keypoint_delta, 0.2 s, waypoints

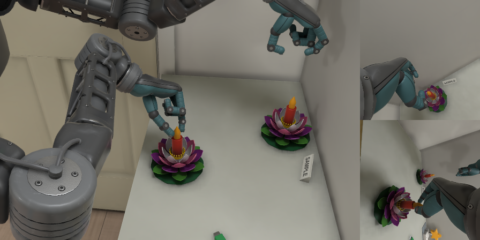R -12 535 610, 36 78 -51, 83 -1 56, 3, tips 15 36 124, 15 63 125, 6 45 62, -11 44 56. L 242 402 696, -1 100 -6, -99 0 10, 25, tips 16 -19 107, 16 -75 107, 6 -43 74, -10 -40 66. Base. Camera 647, 0 64 77, 100 0 0

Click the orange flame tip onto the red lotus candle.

R501493499496501499504500504t500499500i500500500m500500501r500500500 L500500500496501500505501499t500499500i500500501m500500500r500500499 B500500500
